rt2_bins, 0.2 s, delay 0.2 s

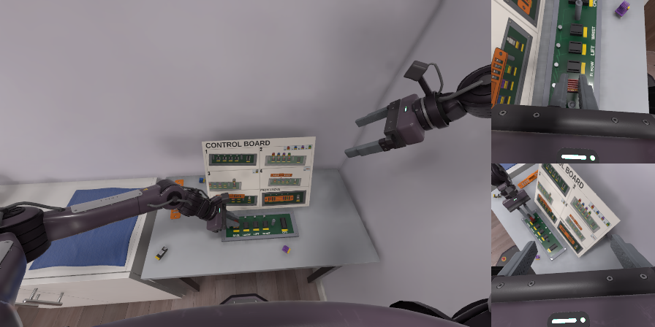R 466 -298 430, 39 52 -76, 83 -56 4, 110. L 424 15 61, 1 -63 -78, -100 -1 0, 15. Base. Camera 132 -5 747, 64 -4 -77, -6 -100 0

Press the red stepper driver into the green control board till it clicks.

0 128 128 128 128 128 128 0 128 128 124 127 129 128 255 128 128 128
